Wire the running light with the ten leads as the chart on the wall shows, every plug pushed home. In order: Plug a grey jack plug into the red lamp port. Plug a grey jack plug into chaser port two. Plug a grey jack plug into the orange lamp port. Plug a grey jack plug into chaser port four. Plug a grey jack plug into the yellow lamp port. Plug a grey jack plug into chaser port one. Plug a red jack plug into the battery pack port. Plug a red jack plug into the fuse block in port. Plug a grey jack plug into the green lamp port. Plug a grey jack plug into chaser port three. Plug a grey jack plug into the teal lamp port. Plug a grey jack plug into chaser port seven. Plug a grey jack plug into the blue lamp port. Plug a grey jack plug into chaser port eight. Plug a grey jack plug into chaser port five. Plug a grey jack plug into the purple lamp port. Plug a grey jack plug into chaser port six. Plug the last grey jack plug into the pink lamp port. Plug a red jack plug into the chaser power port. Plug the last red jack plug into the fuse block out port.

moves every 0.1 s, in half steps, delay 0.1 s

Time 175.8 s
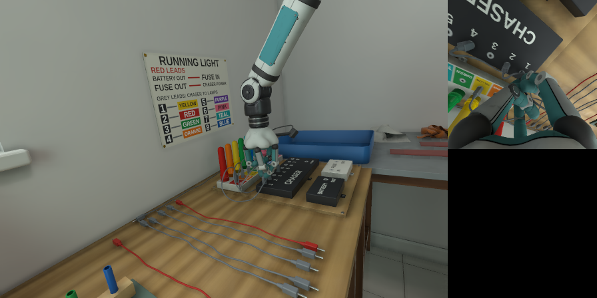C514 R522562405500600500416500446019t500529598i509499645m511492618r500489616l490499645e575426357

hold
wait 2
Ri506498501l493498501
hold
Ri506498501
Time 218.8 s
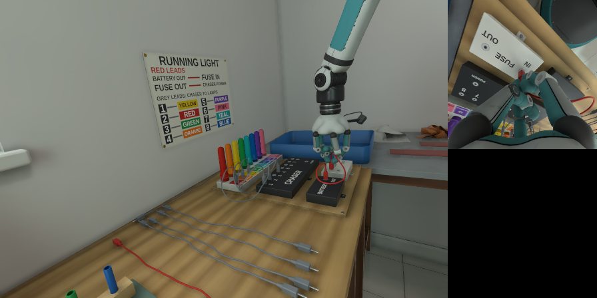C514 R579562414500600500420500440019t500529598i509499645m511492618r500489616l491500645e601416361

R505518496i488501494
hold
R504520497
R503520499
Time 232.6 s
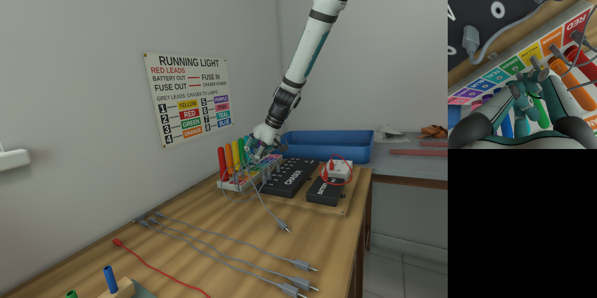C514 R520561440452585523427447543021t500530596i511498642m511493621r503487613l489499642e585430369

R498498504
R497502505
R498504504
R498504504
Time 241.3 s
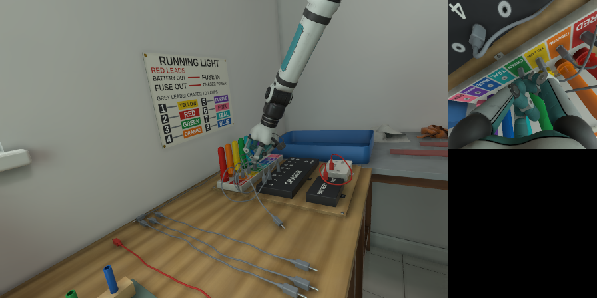C514 R521562441464590523423457547021t500530595i511501646m510494622r505486612l494499644e583431369

Rl515499490
hold
Ri506498500l498496499
Rl494496501
Ri507498501l494497501
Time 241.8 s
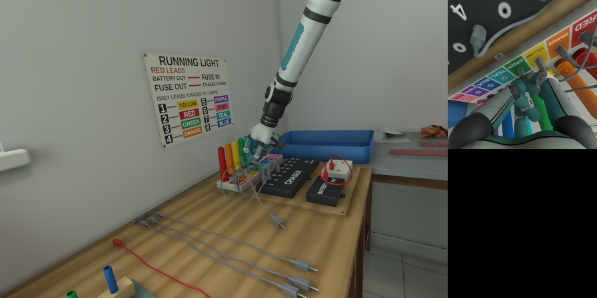C514 R521562441464590523423457547022t500530595i512501646m510494622r505486612l494497644e583430369

Ri506497500r507497488l493500501
Ri505496501l492500501
Ri502496501l491499502
Ri501497501l494499502
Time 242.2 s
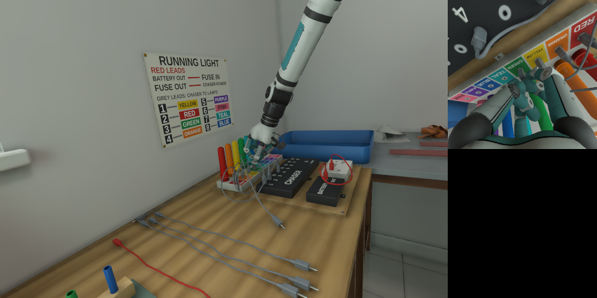C514 R521562440464591522422458547022t500530595i519497646m510494622r505486612l486495645e583430369

hold
Ri499499500
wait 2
R505488496496502500500
R507474490488502500500
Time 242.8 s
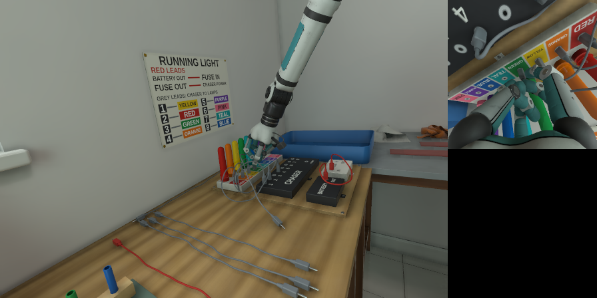C514 R521562440464591522422458547022t500530595i519494647m510494622r505486612l481494646e583430369

R512456470474504497500
R516446445460508494500r507497488
R516450424452512488500
R514460412450514479500
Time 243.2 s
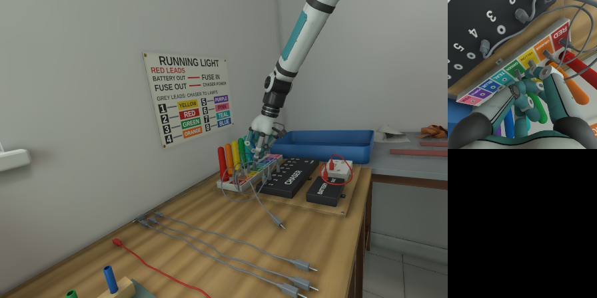C514 R524553431467594504424472559022t500530595i519494647m510494622r505486612l481494646e586425365

R508472402454514472500
R502482396458516468500
R497490393463516464500
R495500392467516459500
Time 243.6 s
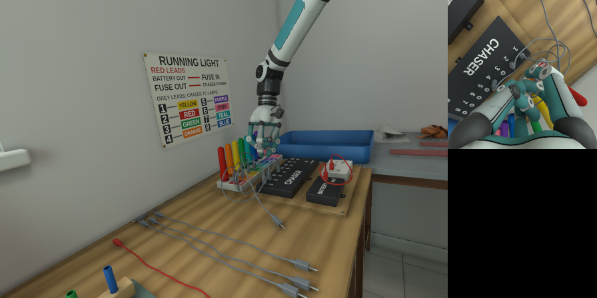C514 R525548412483596478429503570022t500530595i519494647m510494622r505486612l481494646e584424362

R490512392476516457500
R486520392482516458500
R482532395486514458500
R481546401492512461500
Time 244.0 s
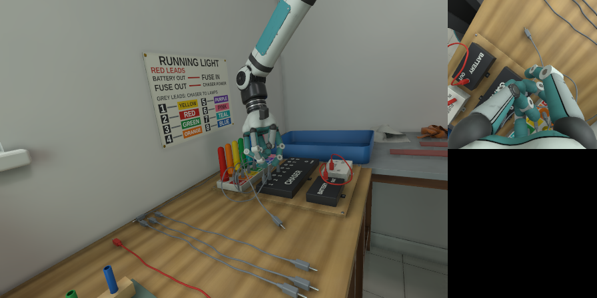C514 R523550389508592462444536575022t500530595i519494647m510494622r505485612l481494646e575427358

R481562414496508475500
R482570429498504487500
R491566454
R496554477500502500500
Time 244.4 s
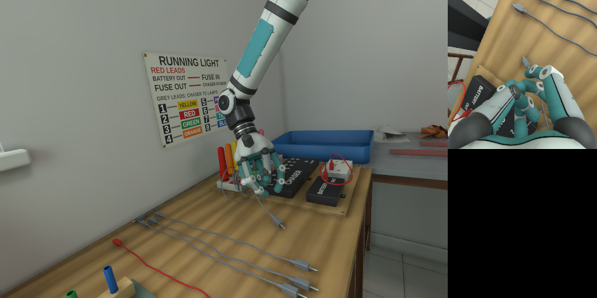C514 R519564369524587457458549576022t500530595i519494647m510494622r505486612l481494646e562437355

R499534493
R501516498
hold
hold
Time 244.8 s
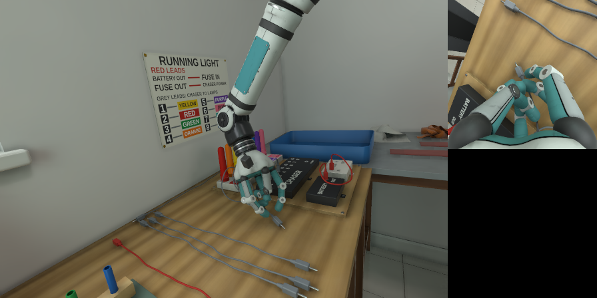C514 R519571367524587457458549576022t500530595i519494647m510494622r505485612l481494646e560440355

hold
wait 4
R504498502
hold
hold
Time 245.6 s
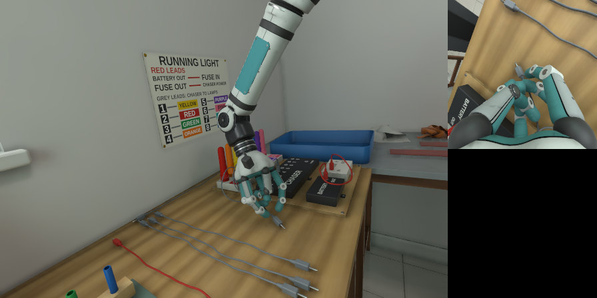C514 R519571367524587457458549576022t500530595i519494647m510494622r505485612l481494646e560440356

Rr507497488
hold
R503500499
R504506497
R506512494
R507518492500498500500
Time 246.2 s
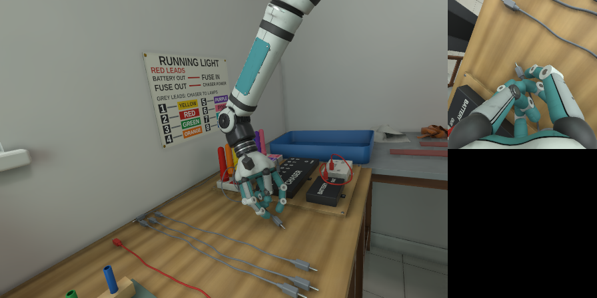C514 R519572367524587457458549576022t500530595i519494647m510494622r505485612l481494646e560440356

R509520491
R508514493
R505506496
hold
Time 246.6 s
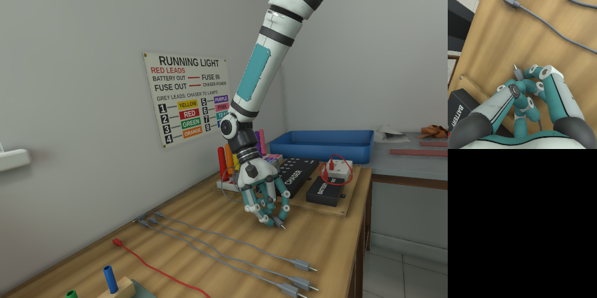C514 R520576365524587457457549576022t500530595i519494647m510494622r506485612l481494646e559442356

R503500499
hold
hold
R502498501
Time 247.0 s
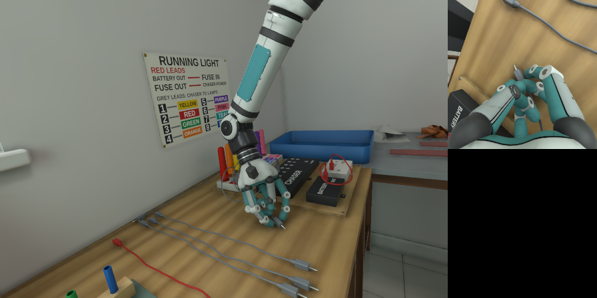C514 R520576365524587457457549576022t500530594i519494647m510494622r506485612l481494646e559442356

hold
Ri493502500l507502500
Ri487504493l513504493
Ri486504492l514504492
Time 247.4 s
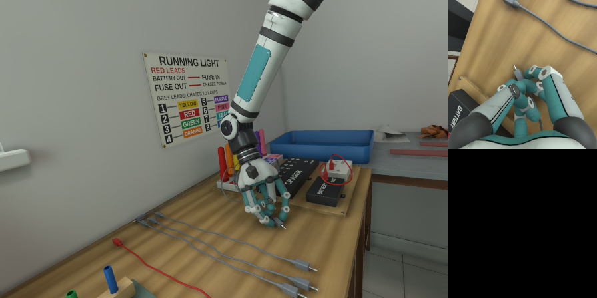C514 R520576365524587457457549576022t500530595i517494647m510494622r506485612l484495647e559442356

Ri487504492l513504492
Ri487503491l513503491
Ri486502491l514502491
hold
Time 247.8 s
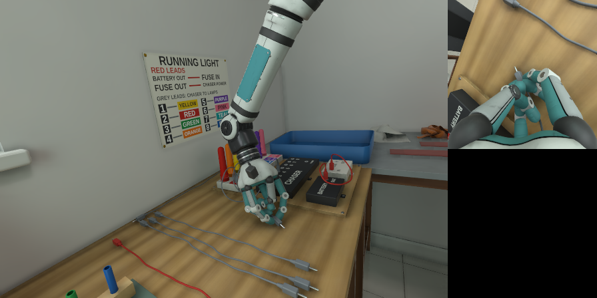C514 R520576365524587457457549576022t500530594i511498643m510494622r506485612l489499643e559442356

Ri487500492l513500492
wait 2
R499490502501496507500
R490480506500490516500
R474460515499482527500
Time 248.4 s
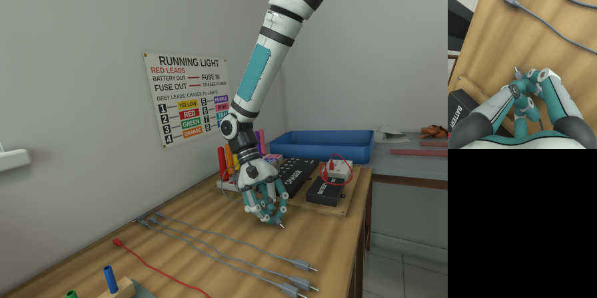C514 R520575366522588458454547575022t500530595i511498643m510494622r506485612l489498643e560440355

R457444524500476537500
R447434535502472542500
R444430540507468542500
R445426543509466541500
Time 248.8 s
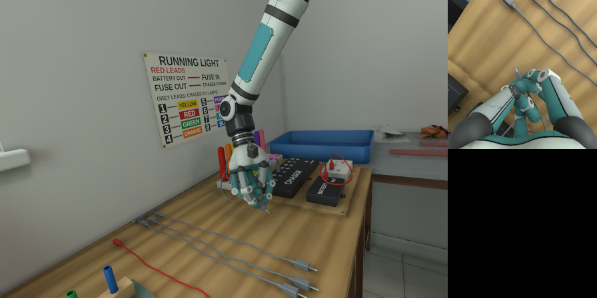C514 R509563372505592461430531565022t500530594i511498643m510494622r506485612l489498643e565432353

R449426543512464541500
R459426546515460540500
R468426551518458542500
R482428554521454541500
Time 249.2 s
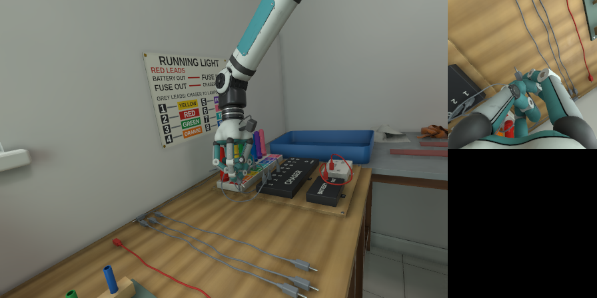C514 R499550380489594468412505546022t500530595i511498643m510494622r506485612l489498643e570427352

R497434555525448538500
R519446558526446537500
R541460559527446535500
R563478555526450532500
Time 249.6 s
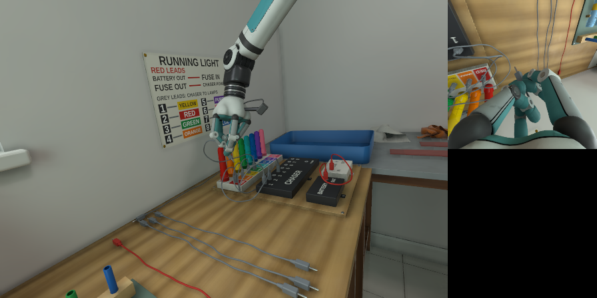C514 R498535394470593478405470504022t500530594i511498643m510494622r506485612l489498643e581418351

R579496552524454527500
R590518549519464519500
R593536546513474514500
R591554543
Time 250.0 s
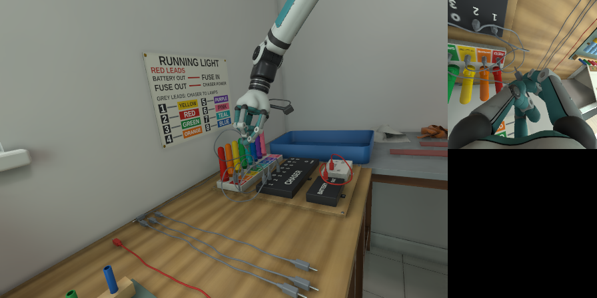C514 R515536405459589481416455470022t500530595i511498643m510494622r506485612l489498643e590416355

R586566542504496502500
R571576541
R555578537
R528566531
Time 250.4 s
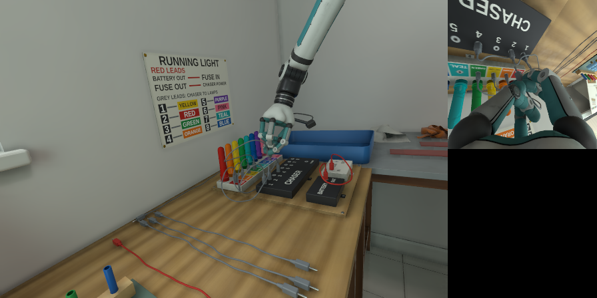C514 R530549413458589481418454466022t500530594i511498643m510494622r506485612l489498643e592420363

R507550524
R499528515
R499510506
R499500502
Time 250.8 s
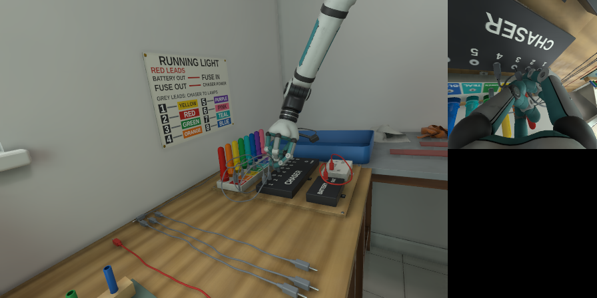C514 R533560419458589481418454466022t500530594i511498643m510494622r506485612l489498643e591428371

hold
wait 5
R501498498
hold
hold
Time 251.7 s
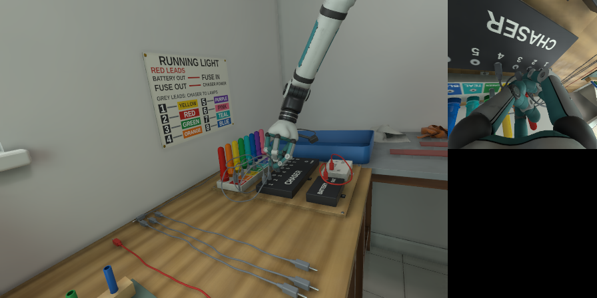C514 R533561419458589482418455466022t500530594i511498643m510494622r506485612l489498643e591428371

R497500496498500499500
R493500496498502499500
R493502496498502499500
R495502497
R496504500
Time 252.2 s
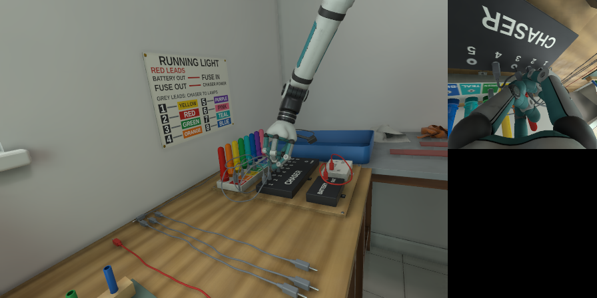C514 R532561419459589481417455468022t500530594i511498643m510494622r506485612l489498643e590429371

R496504500
R496504498
R496502498
R502500501500500504500
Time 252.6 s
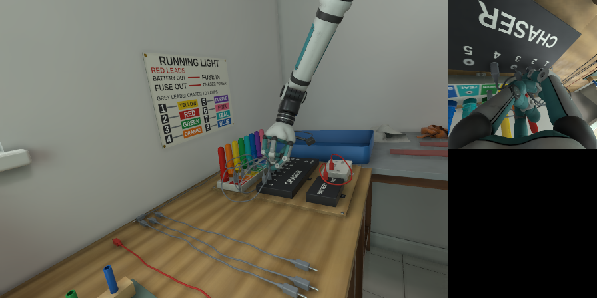C514 R531562419459589481417455468022t500530594i511498643m510494622r506485612l489498643e589430372

R508500502498500508500
R512502502495500509500
R514502503494500511500
R511502504495500509500
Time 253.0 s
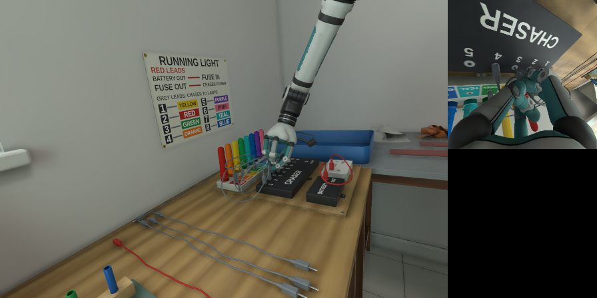C514 R531562419455587479419451468022t500530595i511498643m510494621r506485612l489499643e590431373

R510502503496500507500
hold
hold
hold
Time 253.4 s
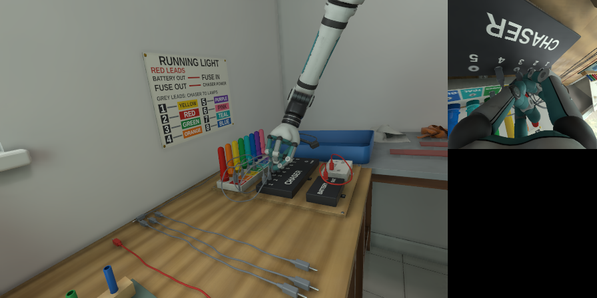C514 R533563420451584477422446470022t500530594i511499643m510494622r506485612l489499642e592432375

R503504499
R503508499
R503510499
R502510496
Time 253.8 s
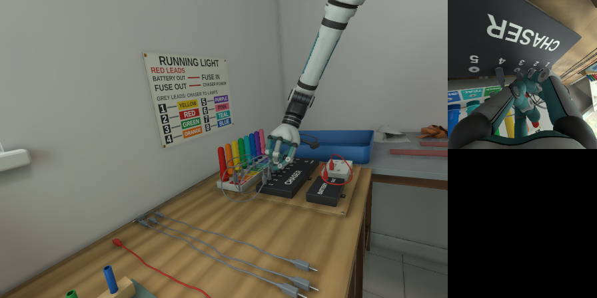C514 R533563420451584477422446470023t500530595i511500642m510494621r506485612l489500642e592432376

R501510498
R503510499
hold
hold
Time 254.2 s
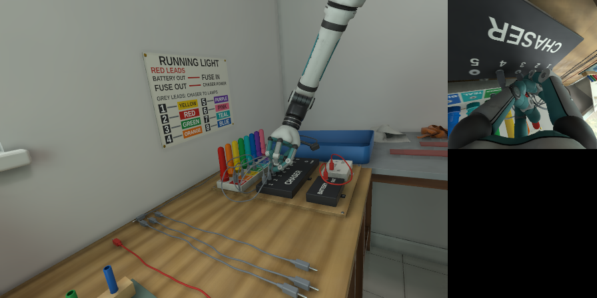C514 R533565420451584477422446470022t500530594i511501642m510494622r506485612l489501641e592433376

hold
Ri506497500r507497488l494497500
hold
Ri506496500l494496500
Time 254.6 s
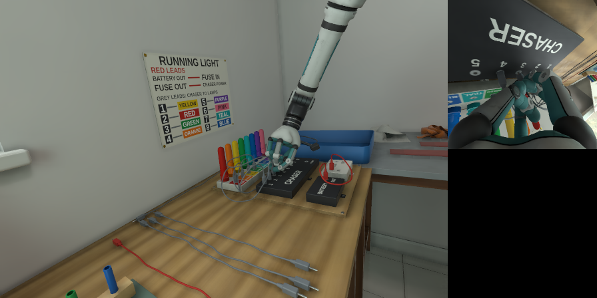C514 R533565420451584477422446470023t500530594i512501642m510494621r506485612l489501641e592433376

Ri506497500l494497500
Ri506496503l492496504
Ri503497504l496496504
R501498498i499498502l501498503
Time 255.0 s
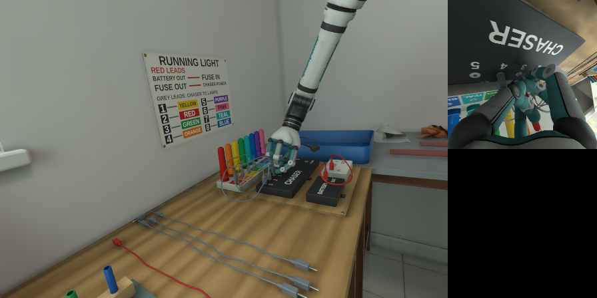C514 R533566420451584477422446470022t500530594i520496643m510494622r506485612l480497642e592434377

Ri498499502l502498502
Ri499499502l501499502
hold
Rl499499502
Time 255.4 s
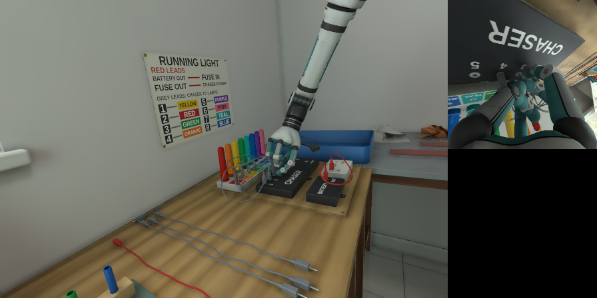C514 R533565420451584477422446470023t500530594i520494647m510494622r506485611l482495646e592433376

hold
R501498498
R499494497505502491500
R497490496510504478500
R496486495515504465500
R494482494517506457500
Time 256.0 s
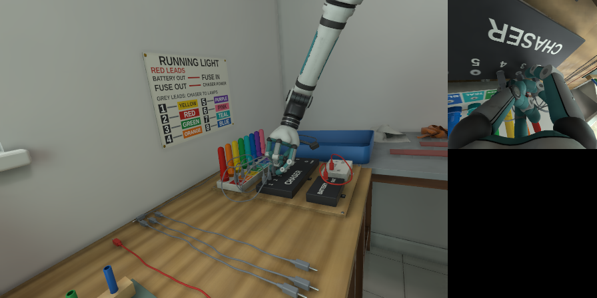C514 R533565420457588481417453469022t500530594i520494647m510494622r506485612l481494647e590431374

R493480496519508453500
R492482498520506454500
R494486499518504462500
R496490498513504473500
